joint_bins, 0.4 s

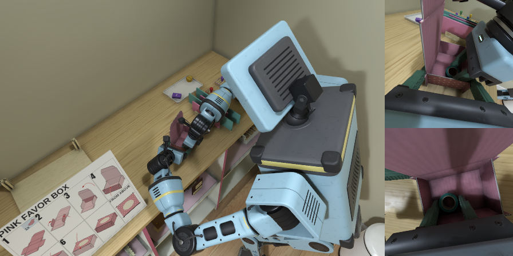R joints 106 12 -93 96 -122 83 84, 521 10 837, 34 2 -94, 5 -100 0, 47. L joints 71 32 -49 91 -82 60 -54, 537 43 865, 4 -87 -50, -100 -5 1, 92. Torso joints 397. Base. Camera 144 627 1867, 31 -55 -78, -88 -47 -1

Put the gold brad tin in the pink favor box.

134 131 134 133 135 134 126 110 128 128 128 128 128 128 128 191 128 128 128 128
